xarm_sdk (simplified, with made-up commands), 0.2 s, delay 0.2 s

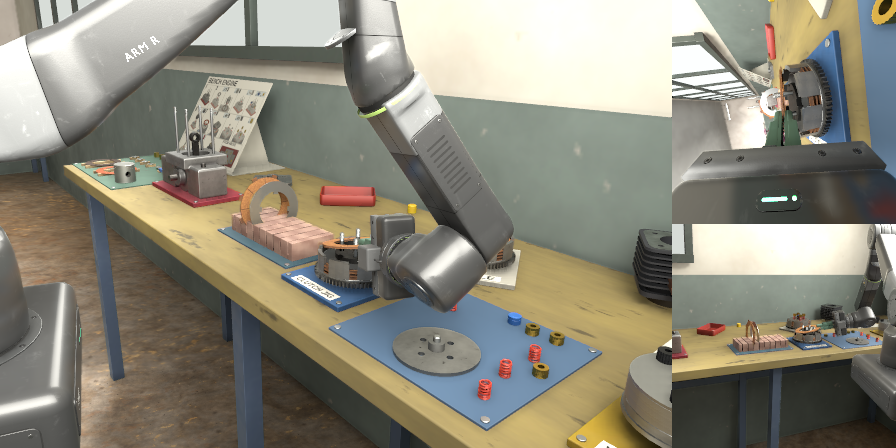R 577 122 73, 9 97 -22, -4 -22 -98, 2. Base. Camera 215 -562 360, 39 87 -31, 91 -41 2
arm.set_servo_cartesian([577.0, 122.0, 72.8, -102.6, 0.8, -5.7])
arm.set_gripper_position(16)
base.move(0.0, 0.0, 0.0)

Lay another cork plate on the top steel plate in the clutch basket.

arm.set_servo_cartesian([576.4, 122.4, 66.4, -103.0, 0.5, -5.7])
arm.set_gripper_position(132)
base.move(-0.1, 0.0, 0.0)
